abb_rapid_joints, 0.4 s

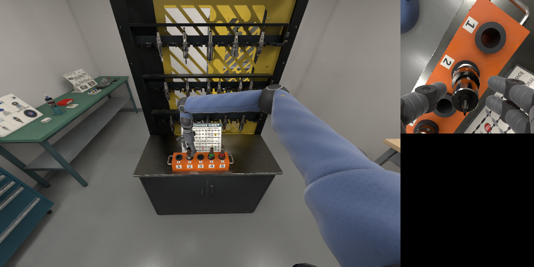R joints 90 19 -104 85 -77 0 133, 829 -27 155, 2 -2 -100, 92 40 1, 55, tips 0 -40 177, 15 38 178, -15 38 178. Torso joints 869. Base. Camera 145 -15 847, 78 -10 -62, -13 -99 0
MoveAbsJ [90.2,18.6,-103.8,85.0,-77.2,-0.4,133.0], vmax, fine, tool0;
g_MoveTo 55.4;
Set_thumb [0.0,-40.1,176.7];
Set_index [15.2,37.6,177.6];
Set_middle [-15.2,37.9,178.0];
Set_torso [868.8];
Set_base [0.0,0.0,0.0];

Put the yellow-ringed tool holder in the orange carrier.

MoveAbsJ [98.8,18.8,-110.3,88.1,-73.0,7.9,133.7], vmax, fine, tool0;
g_MoveTo 55.7;
Set_thumb [0.0,-40.1,176.8];
Set_index [15.2,38.0,177.6];
Set_middle [-15.2,38.3,178.0];
